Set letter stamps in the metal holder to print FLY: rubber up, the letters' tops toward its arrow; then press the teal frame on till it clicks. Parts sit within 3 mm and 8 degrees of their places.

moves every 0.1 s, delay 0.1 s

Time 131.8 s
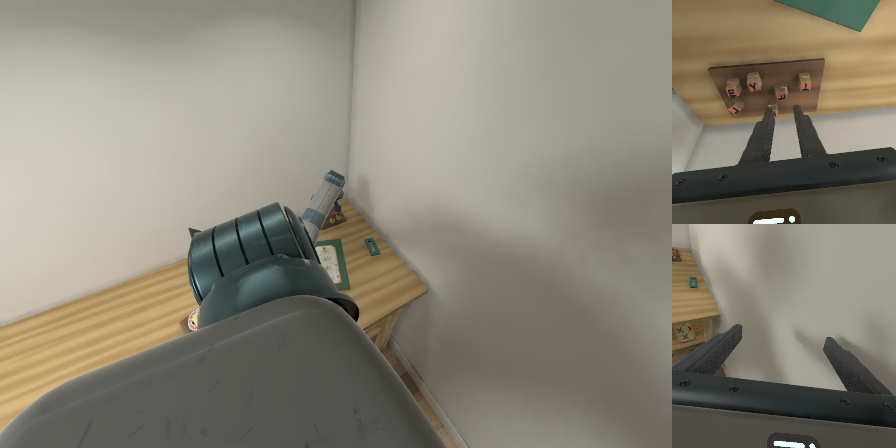C546 R623555248532557576594469484128e625574140 L483696459477590536415500448030e469637354 E566546

L501524500
L501524499
L500518499
L499512499
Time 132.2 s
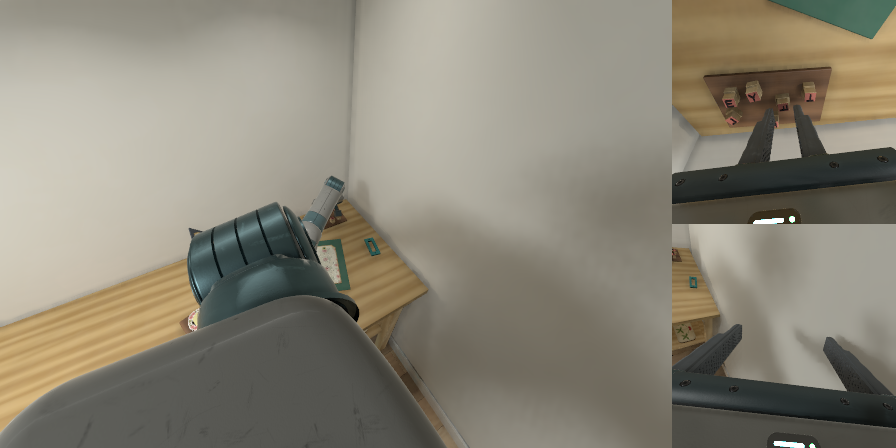C546 R623555248532557576594469484128e625574140 L483704459477591536415500447030e471637354 E566546

L499507499
hold
hold
hold
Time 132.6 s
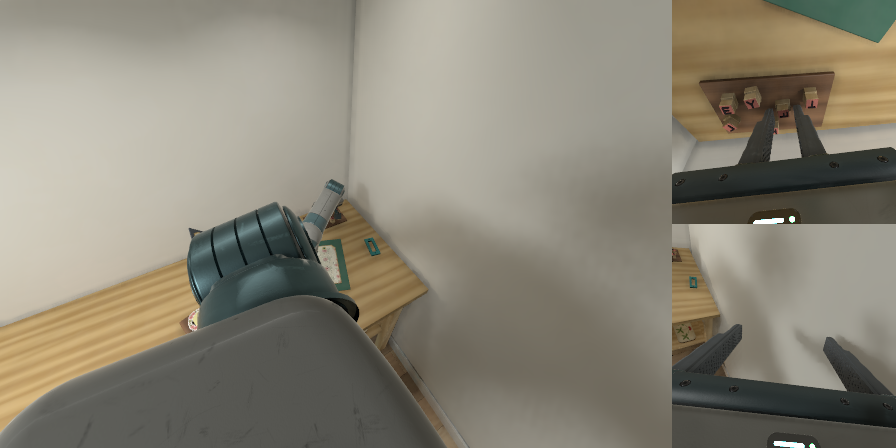C546 R623555248532557576594469484128e625574140 L483707459478591536415500447030e472637354 E566546

hold
hold
L500498498
L500497497
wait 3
L499499499500500500470
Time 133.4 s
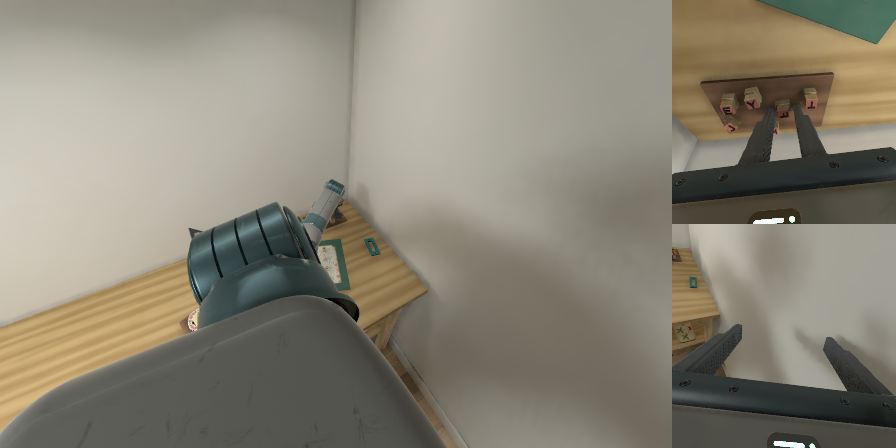C546 R623555248532557576594469484128e625574140 L483706459478591536415500447030e471638354 E566546

hold
hold
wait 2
L499492499
L499483499
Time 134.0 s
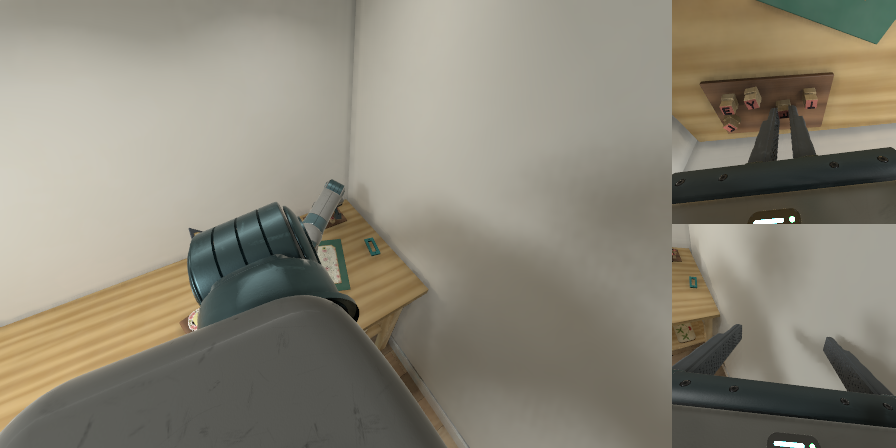C546 R623555248532557576594469484128e625574140 L483706459478591536415500447016e471638354 E566546

L500472494499504499500
L500465486497509497500
L500467469496516496500
L500473451495520495500
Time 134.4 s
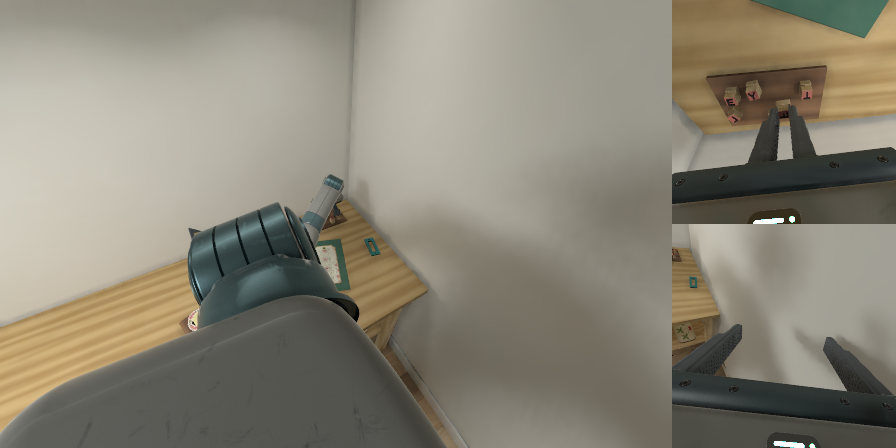C546 R623555248532557576594469484128e625574139 L483699457480591536413501451016e468638352 E566546

L500483438495523496500
L500490433496524498500
L501496431497524500500
L501499431497524502500e457509454
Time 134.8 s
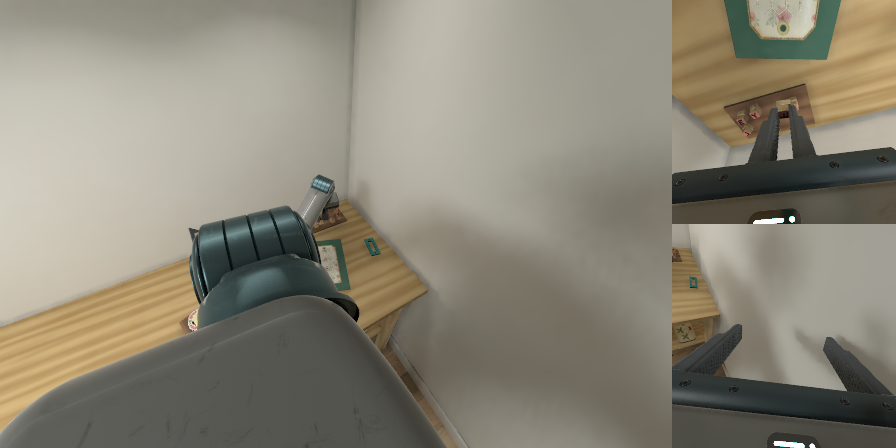C546 R623555248532557576594469484128e625574140 L483691439493593535403503474016e453645339 E566546

L501500431498524503500
L501500431499524505500
L501501430499524505500
L501500431500523506500
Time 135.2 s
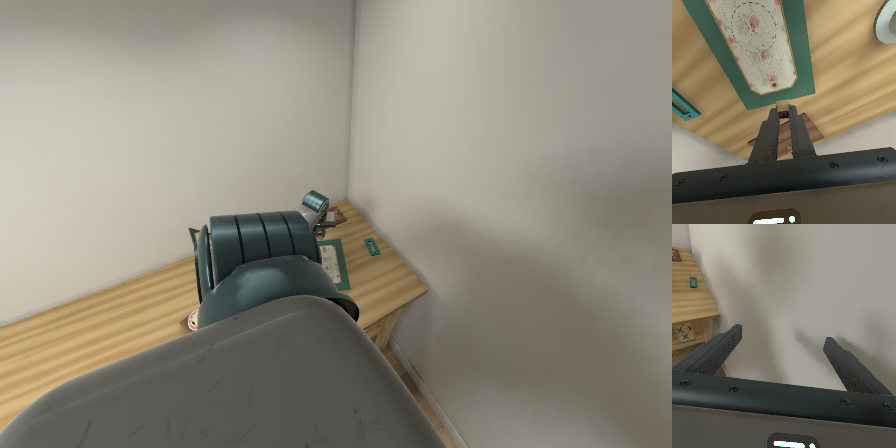C546 R623555248532557576594469484128e625574140 L483691415500594535400499503016e438647323 E566546

L501501431499523507500
L501500431499523508500
L501500431499523507500
L501501431499523507500
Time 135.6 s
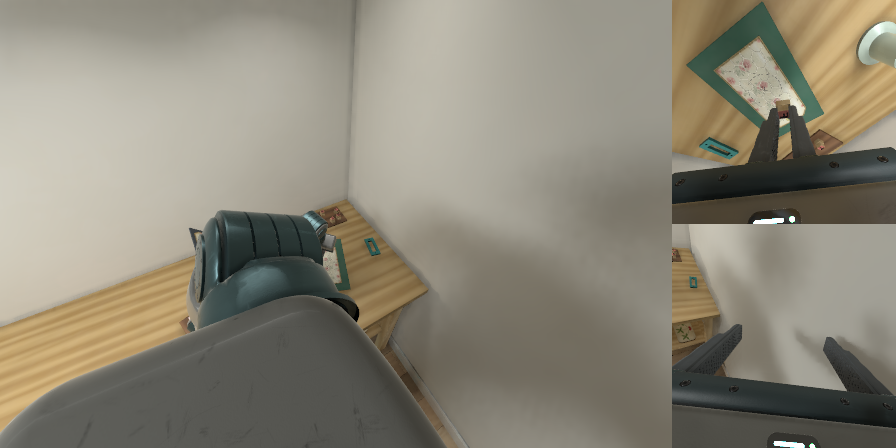C546 R623555248532557576594469484128e625574140 L484691392501594535405490531016e426645308 E566546

L501501431499524505500
L501501431498524504500
L500500430497524503500
L501500431497524501500
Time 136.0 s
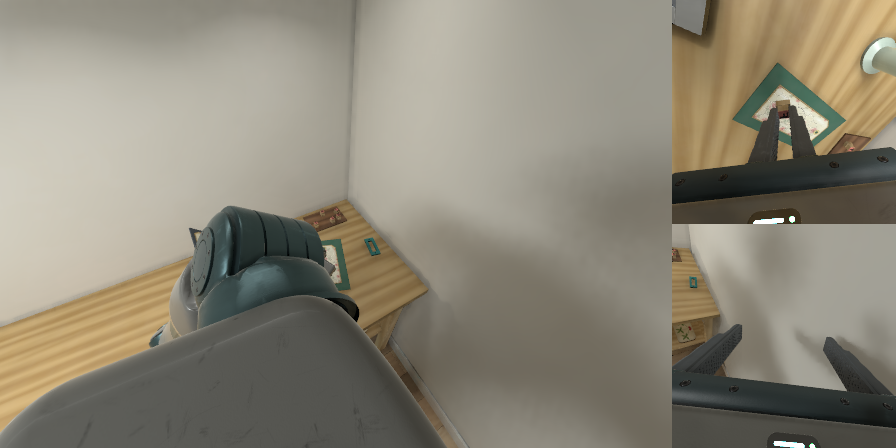C546 R623555248532557576594469484128e625574140 L484691368504594534419483556016e414640295 E566546

L501500431497525499500
L501501431496526496500
L500502434496525494500
L500503439497523492500
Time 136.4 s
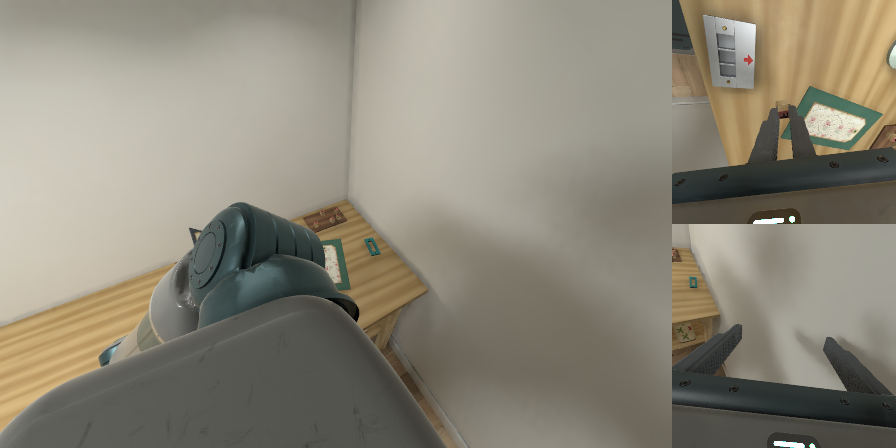C546 R623555248532557576594469484128e625574140 L484691344513595528439485578016e402629283 E566546

L500506450498519492500
L500508463498515493500
L500507478
L500504490499505498500
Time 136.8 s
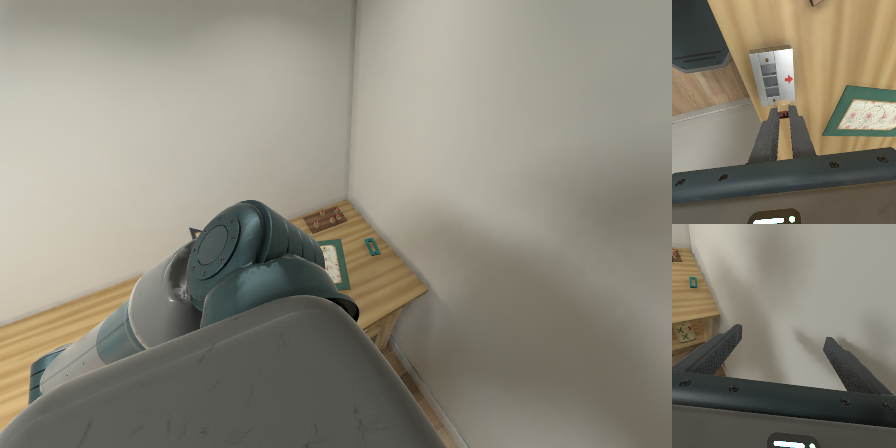C546 R623555248532557576594469484128e626574141 L485693326527594521459492591016e391616275 E566546

hold
hold
hold
hold
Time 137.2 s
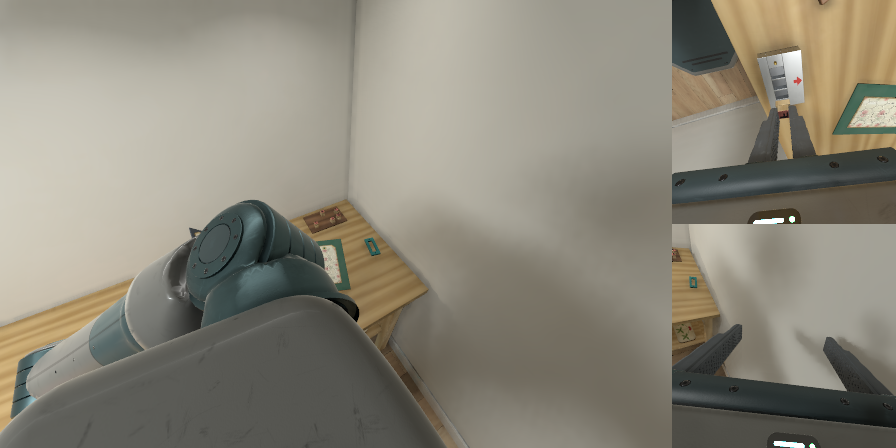C546 R623555248532557576594469484128e626574140 L485694323529594519463493593016e390613275 E566546

hold
L498500501
L498501502
hold
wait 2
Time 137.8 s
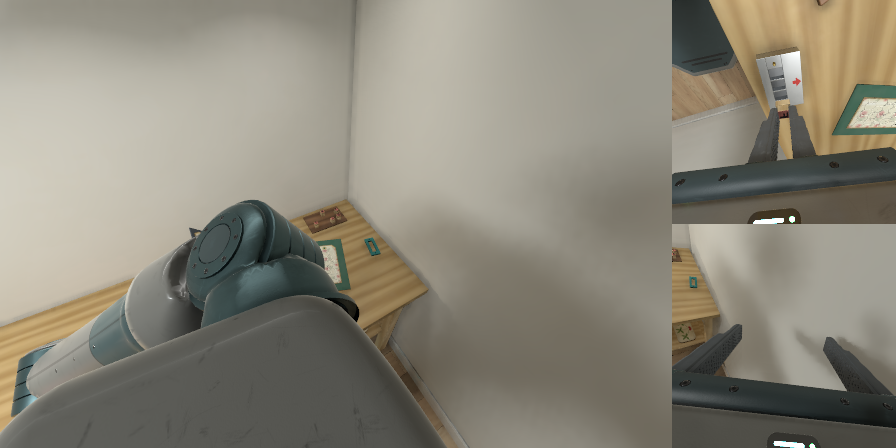C546 R623555248532557576594469484128e626574141 L485695323529594519463493593016e390613276 E566546

L501506500500499499500
L502513500
L501517500
L500516500
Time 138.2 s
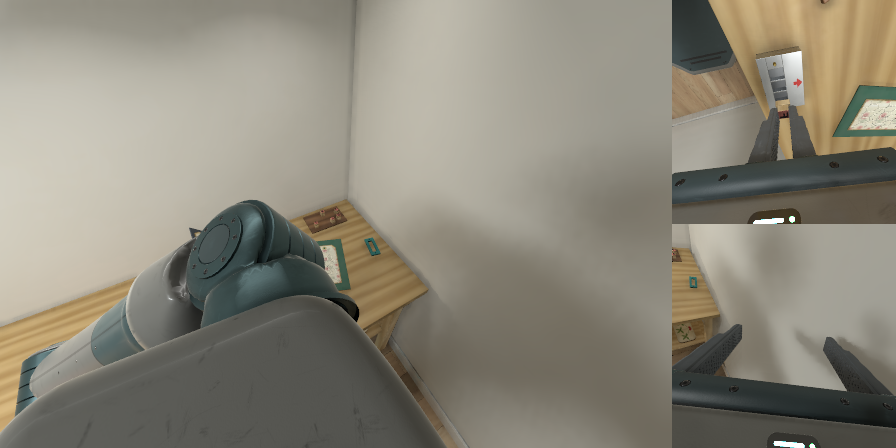C546 R623555248532557576594469484128e626574141 L485697324530594519462493592016e391614275 E566546

L499512500
L499509499
L499506499
hold
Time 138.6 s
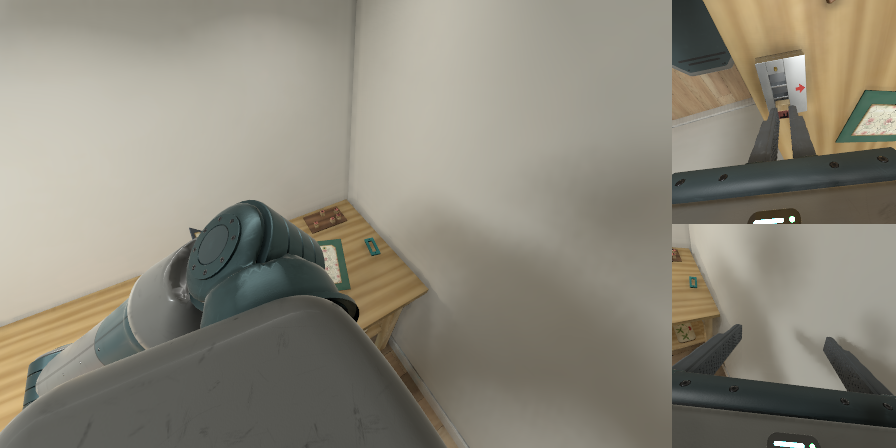C546 R623555248532557576594469484128e626574140 L485702323530594519462493592016e392616275 E566546

L500502500
L501501500499500499500
L500502500498500496500
L499503500498500494500
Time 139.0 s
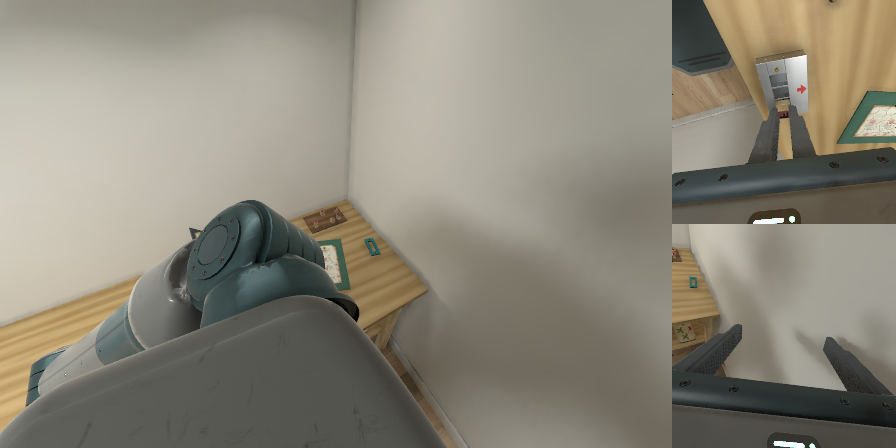C546 R623555248532557576594469484128e626574141 L486703323530594518462494592016e392617275 E566546

L498505500498500493500
L498506500499500493500
L498506500499500495500
L498504500499500496500
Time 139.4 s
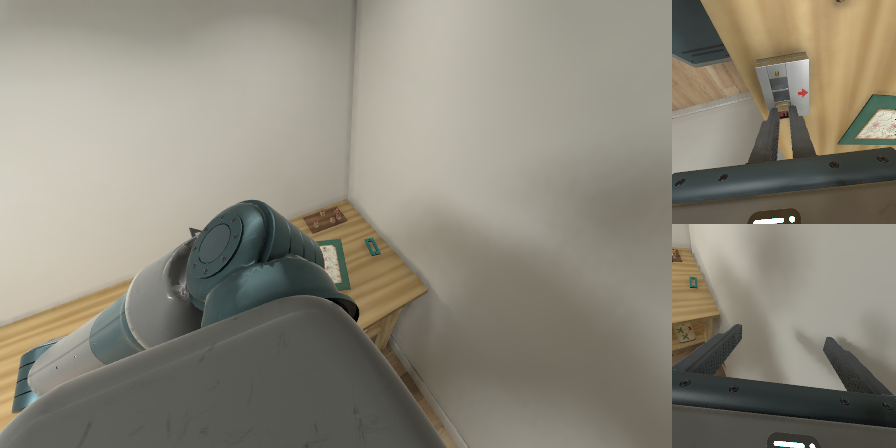C546 R623555248532557576594469484128e626574140 L485704323537591516462499592016e390613277 E566546

L498502500
L498501500
hold
hold
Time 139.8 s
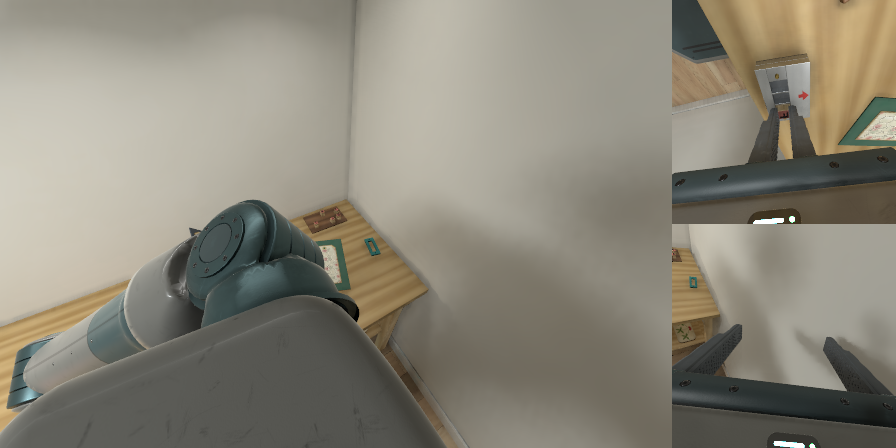C546 R623555248532557576594469484128e626574140 L485705323540590515462501592016e388612278 E566546

hold
L499500500500499500514
hold
L499500500
hold
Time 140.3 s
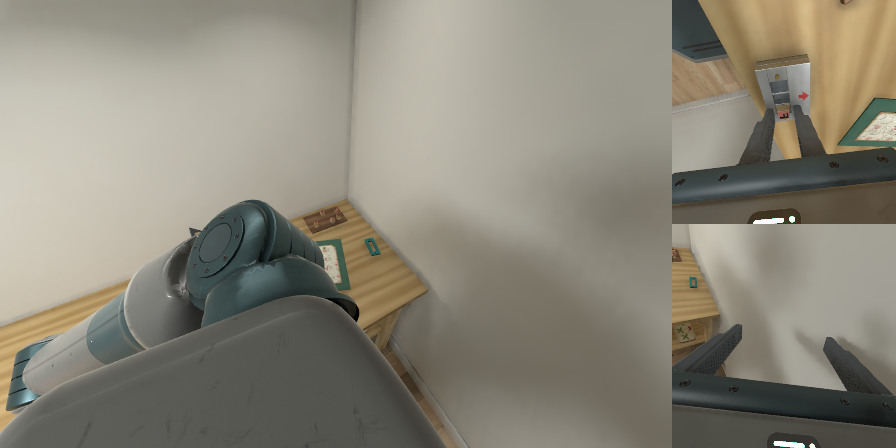C546 R623555248532557576594469484128e626574140 L485705324540590516461501592030e389612277 E566546

L499498500
L499491500
L499483502501500501500
L500475511502498504500
L502472525503495507500
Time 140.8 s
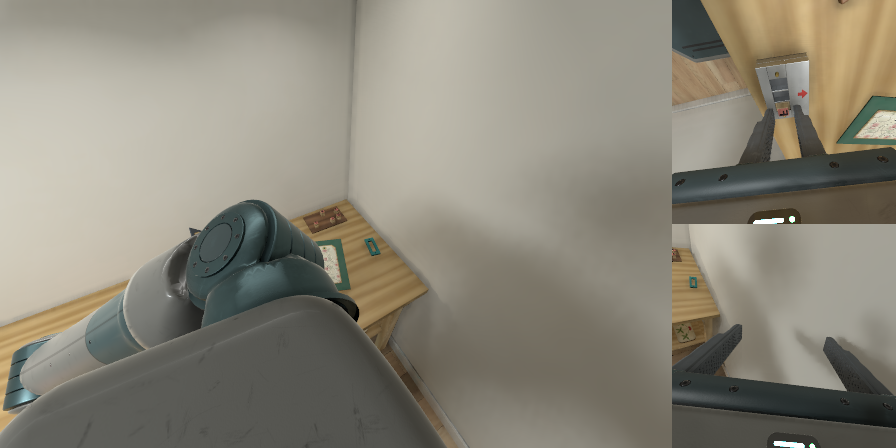C546 R623555248532557576594469484128e626574140 L485703324539591516461501592030e388611277 E566546

L504475544505492510500
L505483558505490512500
L506491567505489512500
L507495570505489511500
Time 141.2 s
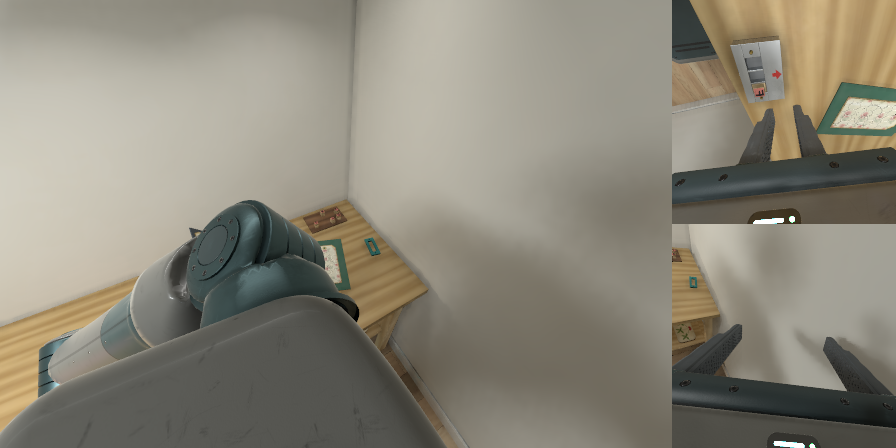C546 R623555248532557576594469484128e626574141 L486695336528593523455492589030e392618283 E566546

L506498570504490509500
L506498569504491508500
L505499569503491507500
L506499568503491505500
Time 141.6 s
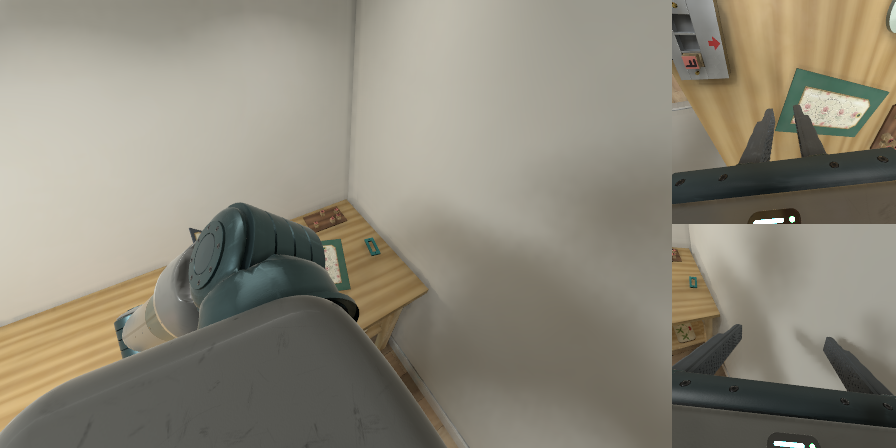C546 R623555248532557576594469484128e625574140 L489694360514594530446482582030e404630301 E566546

L506499568502491503500
L506498568501491502500
L506498568501492500500
L506498568500492499500
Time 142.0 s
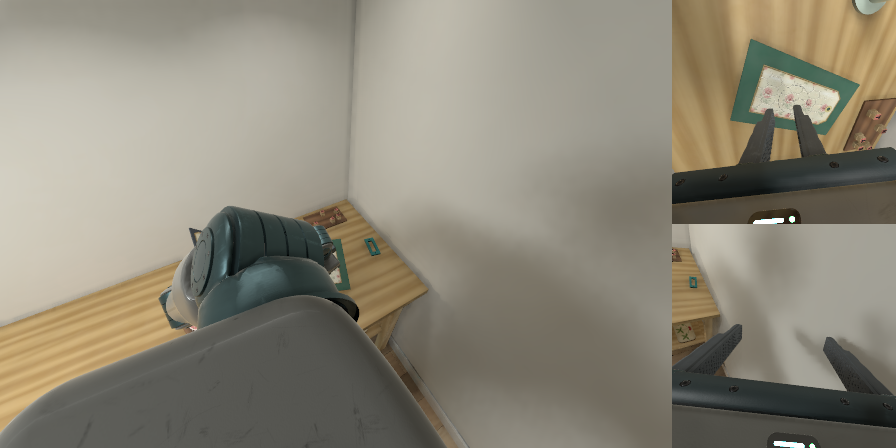C546 R623555248532557576594469484128e625574140 L491694385506594533438477575030e414634319 E566546

L506499567500493497500
L506498568500493496500
L506498567500493495500
L506498567500493494500
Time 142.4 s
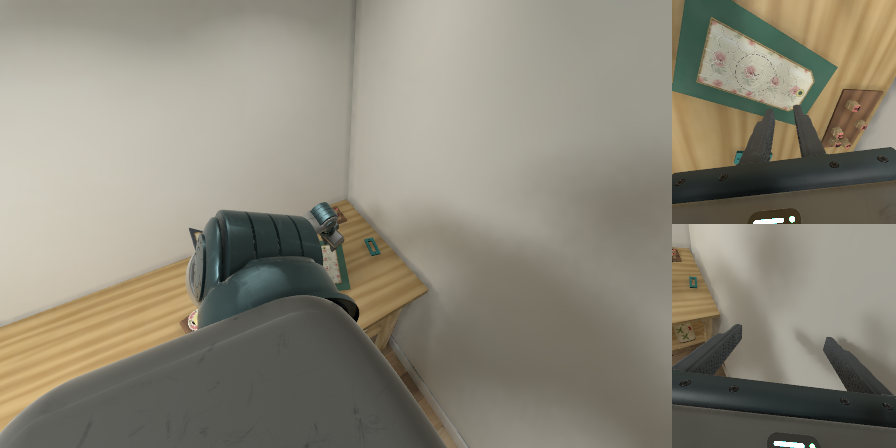C546 R623555248532557576594469484128e625574140 L494694409505594533431479569030e424634333 E566546

L506498567501493493500
L506498567501493492500
L506498567501493492500
L506498567501493491500
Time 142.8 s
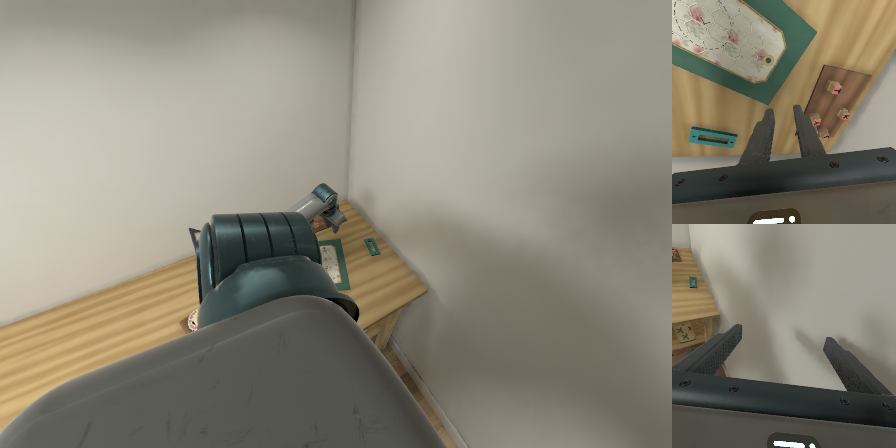C546 R623555248532557576594469484128e625574140 L496694432510594533424486563030e434632346 E566546

L506499568502493491500
L506501567503494491500
L506503563503494491500
L505506555503495492500
